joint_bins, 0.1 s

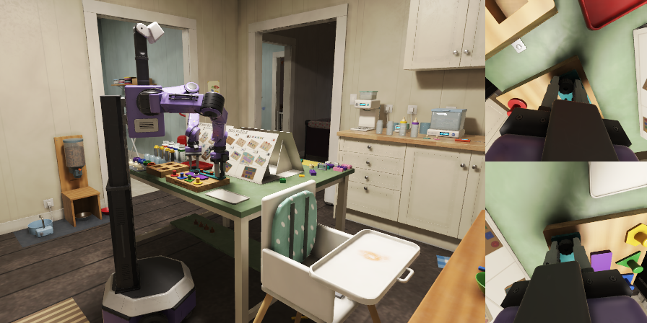R joints 92 38 56 112 -82 -70 159, 408 -135 62, 0 0 -100, -89 -45 0, 29. L joints 104 18 43 125 -89 -56 -159, 304 77 61, 0 0 -100, 98 -19 0, 29. Torso joints 835. Base. Camera 3 -1711 504, 31 92 -22, 95 -32 0

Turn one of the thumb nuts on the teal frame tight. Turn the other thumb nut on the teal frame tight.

128 128 128 129 128 128 129 105 128 128 128 128 128 128 128 119 128 128 128 128
